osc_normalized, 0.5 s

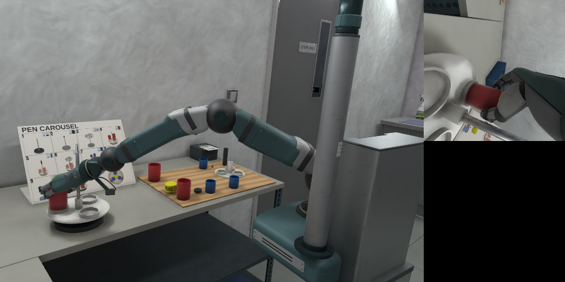R 604 607 112, 79 9 -61, -11 99 0, 50, tips 16 15 124, 21 80 125, 4 81 125. Camera -502 788 564, 80 -55 -24, -55 -83 7

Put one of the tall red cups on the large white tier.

[-0.051, 0.007, -0.033, 0.001, 0.000, 0.015, 0.26, -0.007, 0.004, 0.001, -0.003, -0.006, 0.002, 0.006, 0.001, -0.003]
